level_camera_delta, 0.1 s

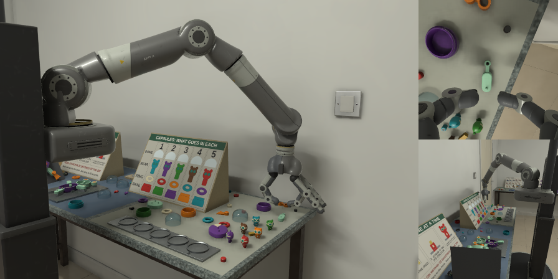R 253 387 1098, 0 100 0, 91 0 -41, 26, tips 0 -26 158, 30 125 157, 0 24 160, -30 125 157. Base. Camera 441, 0 15 99, 100 -1 0

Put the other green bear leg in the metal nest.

R499520501500500500501t500500500i500500500m500500500r500500500 B500500500
